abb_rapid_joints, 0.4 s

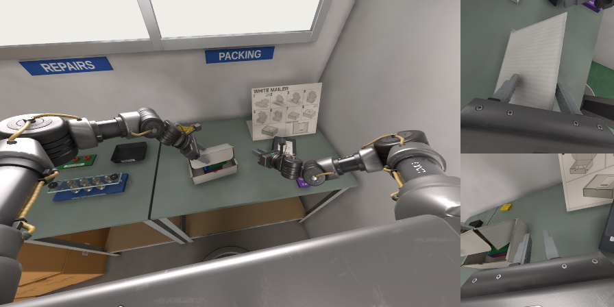R joints 64 50 -121 108 34 -34 -94, 572 -229 116, 82 38 -43, 29 -92 -25, 24. L joints 83 21 -105 84 -40 7 73, 576 27 140, 6 -55 -84, -99 -15 3, 73. Torso joints 805. Base. Head -10 52. Camera 123 -14 714, 61 -11 -79, -18 -98 0
T_ROB_R: MoveAbsJ [63.9,49.6,-120.6,108.2,33.7,-34.0,-94.3], vmax, fine, tool0;
T_ROB_R: g_MoveTo 24.1;
T_ROB_L: MoveAbsJ [82.8,20.5,-105.5,83.9,-40.1,7.0,73.0], vmax, fine, tool0;
T_ROB_L: g_MoveTo 72.7;
Set_torso [804.9];
Set_base [0.0,0.0,0.0];
Set_head [-10.1,52.1];

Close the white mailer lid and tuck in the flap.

T_ROB_R: MoveAbsJ [57.1,53.9,-117.9,108.4,41.2,-30.2,-83.6], vmax, fine, tool0;
T_ROB_R: g_MoveTo 27.1;
T_ROB_L: MoveAbsJ [79.0,22.9,-108.2,94.7,-31.8,-14.8,66.4], vmax, fine, tool0;
T_ROB_L: g_MoveTo 71.8;
